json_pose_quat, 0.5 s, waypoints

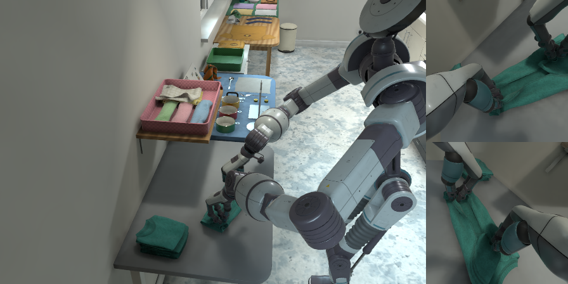R 566 6 789, -8 1 -100, 97 23 -8, 0, tips 20 47 154, 30 62 155, 5 60 155. L 596 202 777, -16 5 -99, -95 28 17, 0, tips 21 -48 154, 32 -63 155, 4 -60 154. Base. Camera 456 1285 1892, 13 -82 -56, -99 -15 -1
{"right": {"position": [0.566, 0.006, 0.789], "rotation": [0.036, -0.619, -0.784, 0.022], "gripper": 0.000, "thumb": [0.020, 0.047, 0.154], "index": [0.030, 0.062, 0.155], "middle": [0.005, 0.060, 0.155]}, "left": {"position": [0.596, 0.202, 0.777], "rotation": [0.049, 0.596, -0.799, -0.069], "gripper": 0.000, "thumb": [0.021, -0.048, 0.154], "index": [0.032, -0.063, 0.155], "middle": [0.004, -0.060, 0.154]}, "base": [0.000, 0.000, 0.000]}

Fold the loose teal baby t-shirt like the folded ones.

{"right": {"position": [0.574, 0.006, 0.787], "rotation": [-0.021, -0.618, -0.784, -0.052], "thumb": [0.021, 0.051, 0.153], "index": [0.030, 0.065, 0.154], "middle": [0.006, 0.065, 0.154]}, "left": {"position": [0.607, 0.200, 0.777], "rotation": [-0.015, 0.598, -0.801, 0.018], "thumb": [0.022, -0.051, 0.153], "index": [0.030, -0.065, 0.154], "middle": [0.005, -0.065, 0.155]}}
